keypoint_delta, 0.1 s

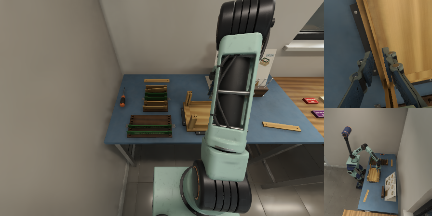R 314 573 547, 0 100 0, 1 0 -100, 21. Base. Head 0 53. Camera 688, 0 79 61, 100 0 0

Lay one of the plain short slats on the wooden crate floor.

R481459500500500502500500493 B500500500 E500500
